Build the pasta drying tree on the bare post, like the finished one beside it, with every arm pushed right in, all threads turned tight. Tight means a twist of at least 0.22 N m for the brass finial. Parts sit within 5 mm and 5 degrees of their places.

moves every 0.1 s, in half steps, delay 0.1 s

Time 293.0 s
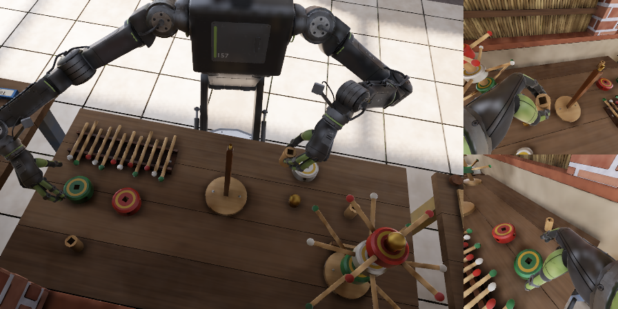C559 R381746369549586515529500404096t515488623i523606624m506606625r490540566l478539560e392698442 L550699371442581510510495599029t515477624i523434626m506433625r490458556l478458551e636697429

L435428497495502494500
L432426491495502494500
L432430491495502494500
L439442492495500494500
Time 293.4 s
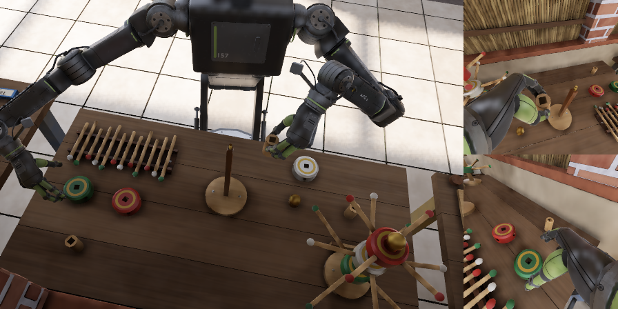C559 R381746369549586515529500404096t515488623i523606624m506606625r490540566l478539560e392698442 L535683370445583508512498599029t515477624i523434626m506433625r490458556l478458551e622693406

L449460495495500494500
L467478500
L485492500
L496498502
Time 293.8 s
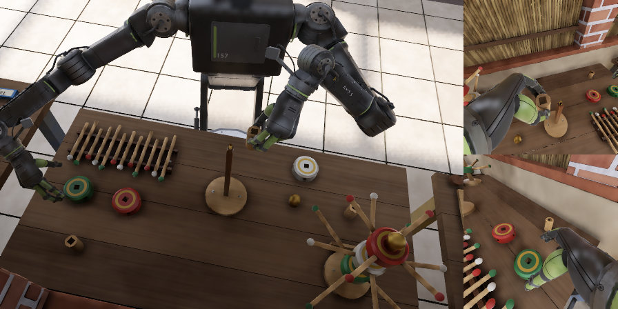C559 R380746369549586515529500404096t515488623i523606624m506606625r490540566l478539560e392698442 L524674369449586506512500599029t515477624i523434626m506433625r490458556l478458551e609684393

hold
hold
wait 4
L503502503
hold
